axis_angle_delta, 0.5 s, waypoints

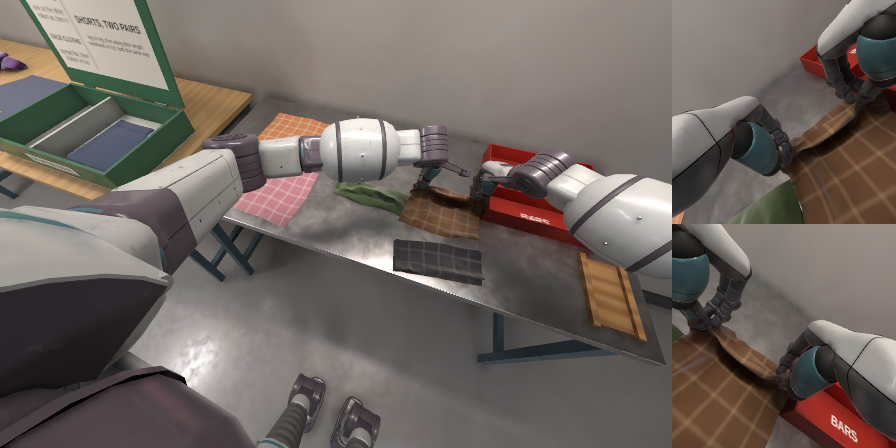R 789 -184 75, 2 0 -100, 98 20 2, 0, tips 23 54 151, 31 69 154, 5 66 152. L 776 -17 76, 2 0 -100, -100 7 -2, 0, tips 23 -51 152, 31 -69 154, 7 -65 153. Base. Head 24 57. Camera 156 29 671, 49 22 -84, 41 -91 0

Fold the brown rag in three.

right position: -3.4 -0.3 1.2; rotation: 0.27 -0.92 0.29 3.0; thumb: 0.3 2.4 -1.1; index: -0.2 -1.8 -0.8; middle: 0.1 -0.7 -0.3
left position: -3.6 -0.3 1.2; rotation: -0.08 -0.95 0.30 3.1; thumb: 0.3 -2.8 -1.3; index: -0.2 1.9 -0.8; middle: 0.0 0.7 -0.4
head: -0.1 0.0
